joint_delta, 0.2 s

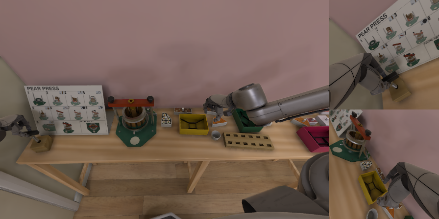R joints 71 92 -115 130 9 -30 90, 504 -351 1057, 0 0 -100, 96 27 0, 29, tips 13 20 134, 16 82 135, 7 47 80, -11 43 71. L joints 39 71 -60 83 61 -33 29, 688 531 987, 0 1 -100, -100 6 0, 3, tips 16 -35 134, 17 -62 135, 7 -48 70, -11 -45 62. Torso joints 902. Base. Head -15 48. Camera 131 -20 1598, 64 -17 -75, -26 -97 0

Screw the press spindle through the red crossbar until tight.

R501501500501501500499501t500500500i500500500m500500500r500500500 L513525496566476473551497t504467485i507532483m500500498r500499499 B500500500 E501500
